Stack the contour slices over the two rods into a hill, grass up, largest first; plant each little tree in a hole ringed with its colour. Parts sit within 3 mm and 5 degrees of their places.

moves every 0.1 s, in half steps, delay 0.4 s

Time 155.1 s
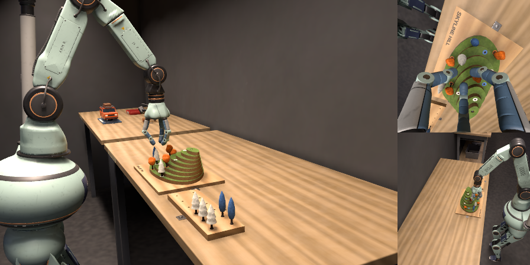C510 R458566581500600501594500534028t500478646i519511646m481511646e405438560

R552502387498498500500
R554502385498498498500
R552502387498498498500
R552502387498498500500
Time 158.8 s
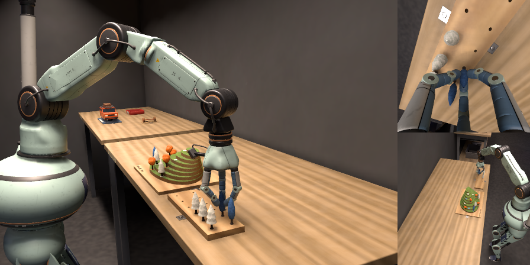C510 R510583471500600500591500542013t500485646i513508646m488507646e443479508

R498444504i490494495
R496424512m510495495
R487416536t500508496
R477416564i489494494
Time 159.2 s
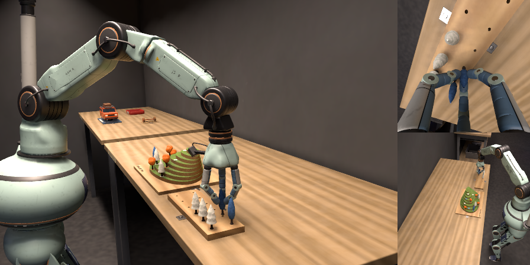C510 R510580471500600500591500542013t500485646i513508646m488507646e443479508

R468428591500498500500i488493494m511494494
R462450605t500509496i487493493m512494493
R460472611500498502500
R460490613502498502500
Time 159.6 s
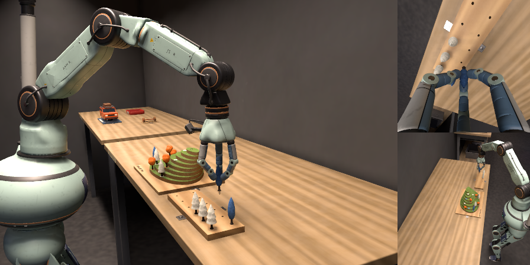C510 R508564476500600500591500541013t500485646i513508646m488507646e438469512

R460500613502498502500
R460502613
R458500613502496500500
R458500613
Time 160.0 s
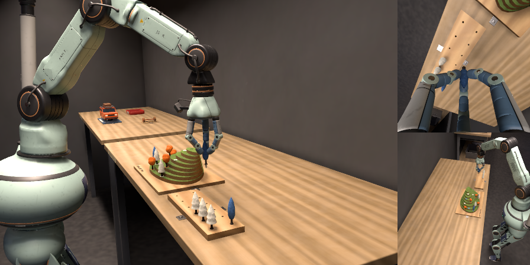C510 R499554499500600499590500543013t500485646i513508646m488507646e428453526

R460500613
R462500611500498502500
R460500613
R460500613502498500500
